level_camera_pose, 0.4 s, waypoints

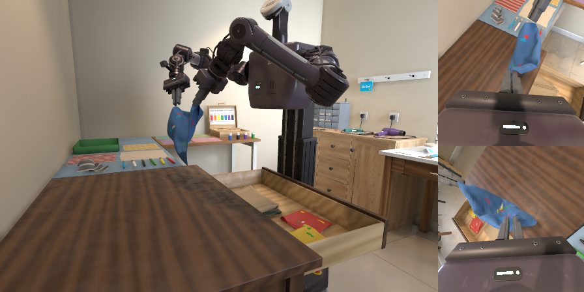R -180 -5 1055, 8 82 -57, -91 29 29, 7. L -78 -6 890, -54 71 45, 67 3 74, 2. Base. Camera 451, 0 17 99, 100 0 0
R455499514508582443409529529007 L481498473446571545567503574002 B500500500

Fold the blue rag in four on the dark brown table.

R455498515507581442409529529036 L480496471457582538576511564000
